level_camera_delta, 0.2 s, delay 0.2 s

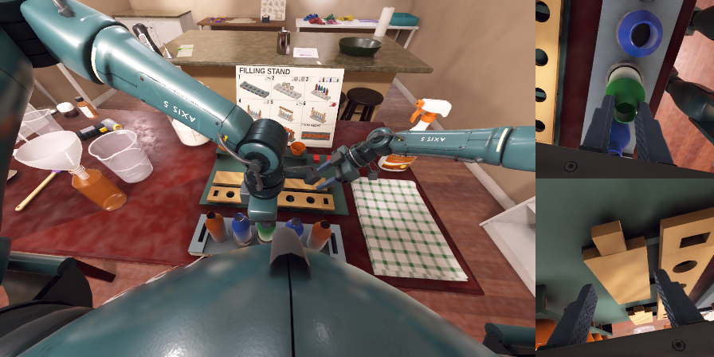R 175 461 388, -62 79 5, -8 -1 -100, 60. L -4 372 196, 1 100 -1, -8 0 -100, 22. Base. Head 5 50. Camera 515, 0 76 65, 100 0 0

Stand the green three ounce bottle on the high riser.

L500508500500500500495 B500500500
